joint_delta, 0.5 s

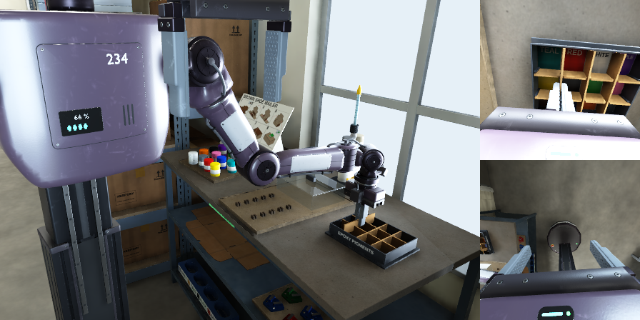R joints 164 -4 -137 89 -30 74 -166, 443 27 540, 0 0 -100, 0 -100 0, 110. L joints 7 28 74 61 -27 -89 34, 225 719 49, 0 0 -100, 99 -12 0, 2. Torso joints 814. Base. Camera 730 -206 608, -71 61 -35, 65 76 1

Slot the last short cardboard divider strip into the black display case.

R499498500497500501500500 L492507489465500533509522 B500500500
